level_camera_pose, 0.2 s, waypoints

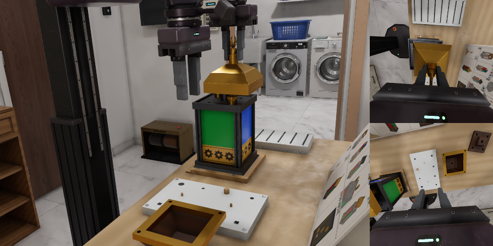R -1 129 627, 0 100 0, -55 0 -84, 34. L 120 90 857, 0 100 1, 86 0 -50, 23. Base. Camera 376, -2 29 96, 100 6 0
R500532407500600500445500416034 L530522464500600501586500450023 B500500500

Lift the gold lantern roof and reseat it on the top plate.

L530522464501600501586500450000
